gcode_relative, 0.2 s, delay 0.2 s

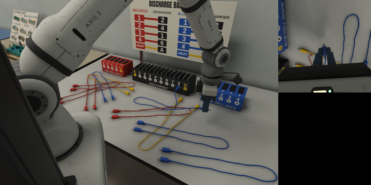R 192 -533 841, 0 0 -100, -88 48 0, 12. Base. Camera -328 -173 1316, 82 -15 -56, -21 -98 -4

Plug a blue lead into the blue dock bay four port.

G91 G1 X0.4 Y-35.8 Z0.0 A0.3 B0.2 C21.3 S0.0
